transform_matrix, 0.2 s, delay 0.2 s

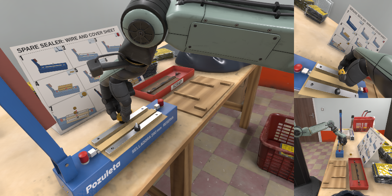R 114 601 96, -1 0 -100, 61 79 0, 13, tips 16 40 148, 33 69 150, 9 73 150, -14 52 67. Base. Camera -239 406 352, 83 28 -48, 27 -96 -9
matrix: -0.793 0.609 -0.008 0.114 0.609 0.793 0.001 0.601 0.007 -0.005 -1.000 0.096; gripper: 0.013; thumb: 0.016 0.040 0.148; index: 0.033 0.069 0.150; middle: 0.009 0.073 0.150; ring: -0.014 0.052 0.067
base: 0.000 0.000 0.000

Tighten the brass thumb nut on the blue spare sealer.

matrix: -0.332 0.943 0.000 0.115 0.943 0.332 -0.004 0.601 -0.004 -0.001 -1.000 0.096; gripper: 0.000; thumb: 0.028 0.069 0.137; index: 0.028 0.055 0.144; middle: 0.007 0.057 0.143
